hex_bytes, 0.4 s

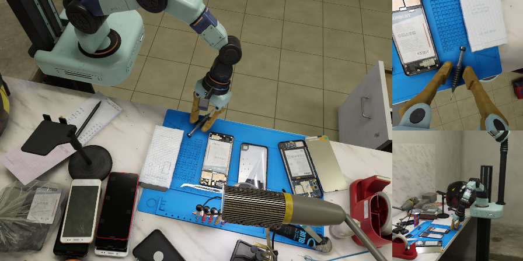R 43 698 411, -25 92 -31, -77 1 64, 25. Camera 719, 4 88 48, 100 -4 0

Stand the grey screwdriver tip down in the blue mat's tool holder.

8008057BB7F659F800BE8
